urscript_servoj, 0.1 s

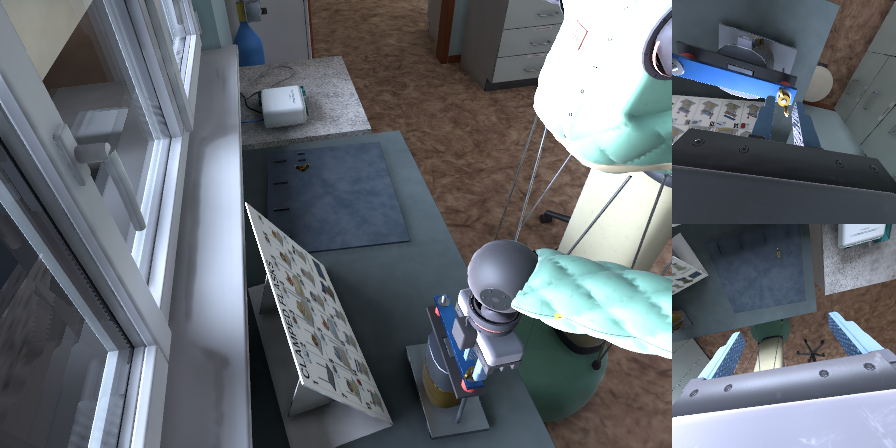R joints 99 61 -68 114 108 -115 59, 633 -332 610, 0 0 -100, 0 -100 0, 110. L joints 50 87 -61 126 81 -82 41, 547 501 225, 0 0 -100, -3 100 0, 24. Torso joints 767. Camera 792 831 882, -9 -72 -69, -99 17 -4
servoj([1.7341, 1.0560, -1.1834, 1.9920, 1.8797, -2.0084, 1.0214]) # right
rq_move(0) # right
servoj([0.8663, 1.5123, -1.0576, 2.1906, 1.4211, -1.4326, 0.7079]) # left
rq_move(200) # left
set_torso([0.767])

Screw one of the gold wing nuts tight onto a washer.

servoj([0.9340, 1.5108, -1.1537, 2.1837, 1.4088, -1.4078, 0.5172]) # left
